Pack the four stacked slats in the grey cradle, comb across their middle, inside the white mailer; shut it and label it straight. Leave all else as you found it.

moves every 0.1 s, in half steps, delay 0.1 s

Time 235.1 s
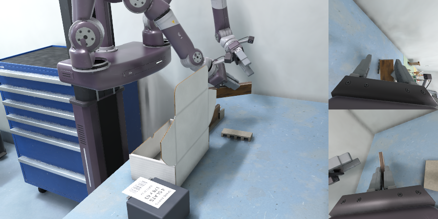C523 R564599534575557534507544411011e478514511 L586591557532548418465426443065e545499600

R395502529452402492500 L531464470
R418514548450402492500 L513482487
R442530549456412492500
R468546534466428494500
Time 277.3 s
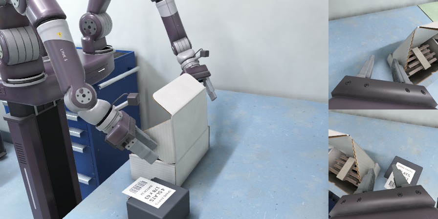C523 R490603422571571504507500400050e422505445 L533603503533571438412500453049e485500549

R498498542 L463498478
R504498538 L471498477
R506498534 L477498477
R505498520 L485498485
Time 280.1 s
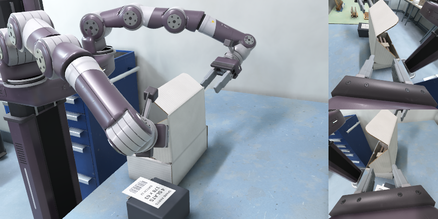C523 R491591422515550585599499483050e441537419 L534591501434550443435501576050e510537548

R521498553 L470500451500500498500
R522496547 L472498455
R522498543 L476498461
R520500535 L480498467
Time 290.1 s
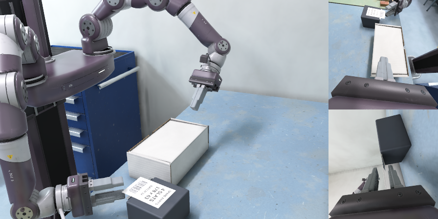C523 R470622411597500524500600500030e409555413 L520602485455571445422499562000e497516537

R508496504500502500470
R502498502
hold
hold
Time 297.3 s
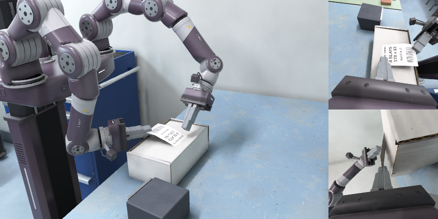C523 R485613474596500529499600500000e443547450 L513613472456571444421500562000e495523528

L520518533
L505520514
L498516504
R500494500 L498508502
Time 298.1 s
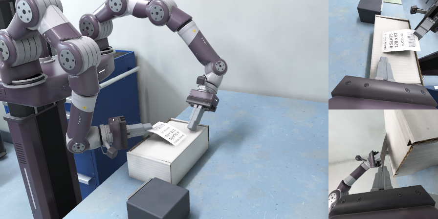C523 R486611474596501529499600500000e443545450 L516618479456571445422500562000e498528532

R510478494
R510480496
R508484496
R506490498
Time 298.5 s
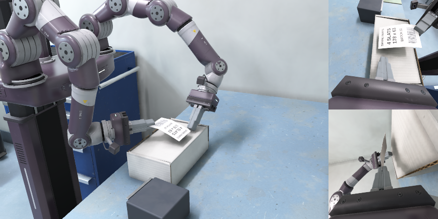C523 R489606472596501529499600500000e443540450 L516618479456571445422500562000e498528532

hold
hold
hold
hold
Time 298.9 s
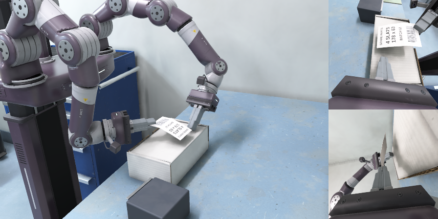C523 R489606472596500529499600500000e443538450 L516618479456571445422500562000e498528532

hold
R498508502 L498492502
R498518502 L498480500
R498522502 L496472494
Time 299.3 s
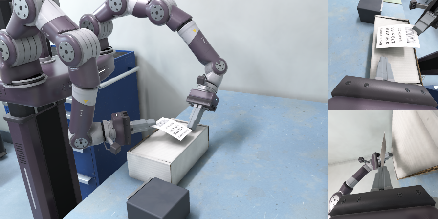C523 R489607472596501529499600500000e443539450 L517617479456571445422499562000e498527532

R498524502 L489470487
R498522500 L476476469
R498518500 L468486454
R498510500 L463500444
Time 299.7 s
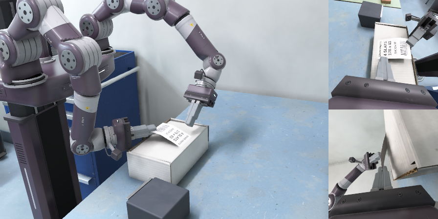C523 R489612472596500529500600500000e443545450 L514612474456571445422499562000e496523530

L465512444
L472520457
L483524475
L492520490
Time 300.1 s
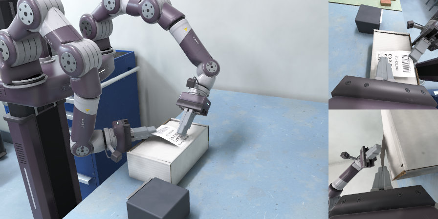C523 R489613472596500529500600500000e443546450 L507615463456571445422499562000e492524523

L496516498
L500508500
R496498502500498498513
R496498502
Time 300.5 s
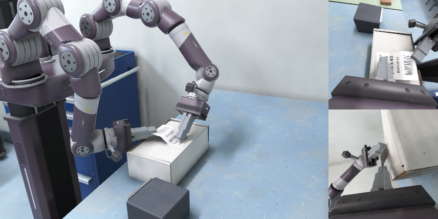C523 R490613472596501529499600500001e444546450 L507617463456571445422499562000e492527522

hold
R500500500500500500500
hold
hold
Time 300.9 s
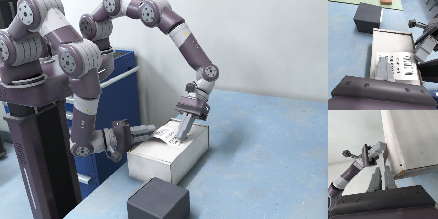C523 R489613472596500529500600500013e443546450 L507617463456571445422499562000e492527522

hold
R492498502500492500500
R484498505500482500500
R476498507500472500500
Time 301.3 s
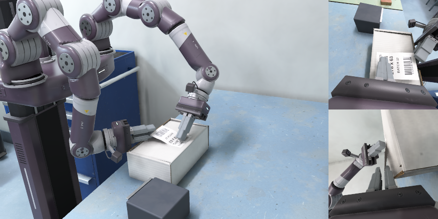C523 R488613473594500533500600500014e443546449 L507617463456571445422499562000e492527522

R468498510500466500500
R464498510500460500500
R460496506500458500500
R453486486494468498500
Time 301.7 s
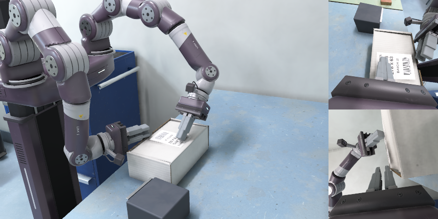C523 R482613474583500556500600500013e438546439 L507617463456571445422499562000e492527522

R448474468484482495500 L498500502e494506504
R446464461457482484500e471472475 L498488502e492500506
R446462459431474475537 L494476504
R451462446417470474500 L469476522
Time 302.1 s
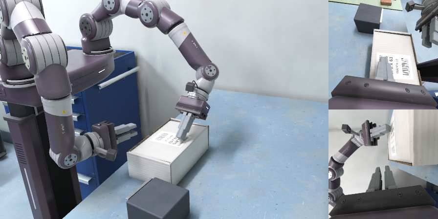C523 R471608467573508568509597479013e429538430 L507616463456571445422499562000e491528523

R465468434415468472500 L442490537
R486472423414468470500 L455506528
R502478414414468470500 L483522513
R516482411417468472500 L498524504
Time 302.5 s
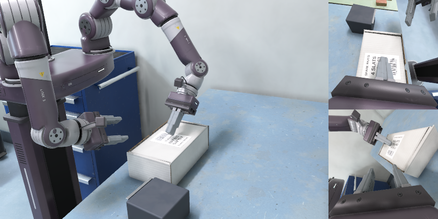C523 R465602453563538568536563431050e419516429 L498615468456571445421500562000e488521525

R524484415419470474500 L502516502
R522482427427472476500 L500506502
R517482441439478479500 L500502502
R510488465463488488500 L500490502
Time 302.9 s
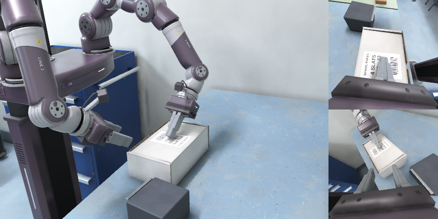C523 R470598435560561553559511420050e417505434 L498618468456571445422500562000e489523525

R504494490486496497500 L494476504
L467476520
L442488537
L455506530
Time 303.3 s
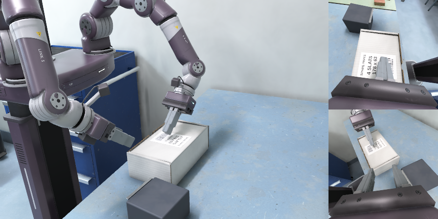C523 R471597432560565548562500422050e416502437 L494615470456571445421499562000e487519526

R498498502 L483520513
L498524502
L500518500
hold
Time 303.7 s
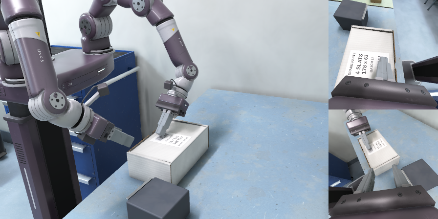C523 R471597432560564548562500422050e416503436 L490618473456571445422499562000e485519526

L498504502
L498490502
L500472504
L509448516498492500500
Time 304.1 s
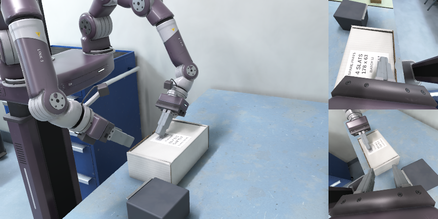C523 R471597432560564548562500422050e416503436 L490617473456571445422499562000e485519526

L520436533496484500500
L541440560494472502500
L562452587494462504540
L573464603494462504540
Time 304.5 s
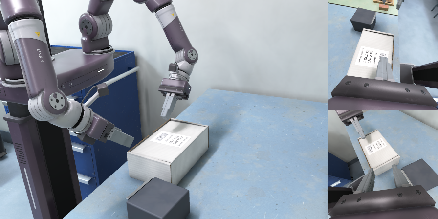C523 R470597432560564548562500422050e416502436 L497605481465569436413501549000e484509534

L573472605494468502540
L569478601496474502520
L563480595498478502500
L552482580498482502500
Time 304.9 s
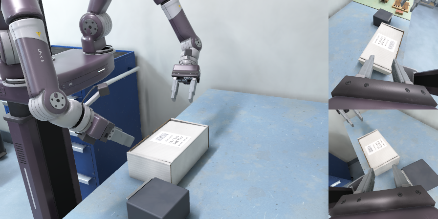C523 R471597433560564548562500422050e416503436 L512599502479565427404500528051e486504551

L541486562498486500500
L524492535
L507496514500498500500
hold
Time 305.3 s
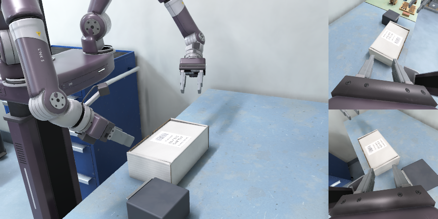C523 R471597433560564548562500422050e416503436 L520597513485564425402500520051e488504560

L498500500
hold
hold
hold
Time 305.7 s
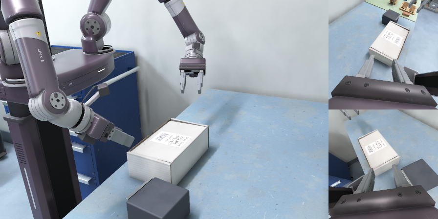C523 R471597433560564548562500422050e416503436 L520597513485564425402500520051e488504560

hold
hold
hold
hold
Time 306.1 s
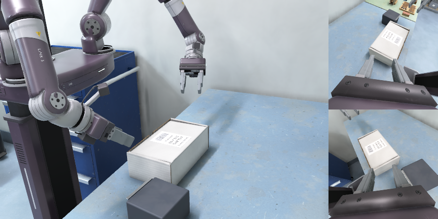C523 R471597433560564548562500422050e416502436 L520597513485564425402500520051e488504560

hold
hold
hold
hold
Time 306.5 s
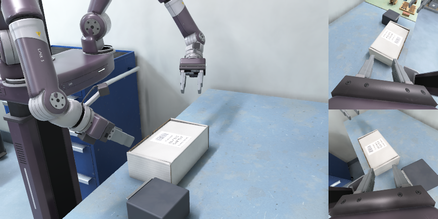C523 R471597433560564548562500422050e416502436 L520597513485564425402500520051e488504560

done
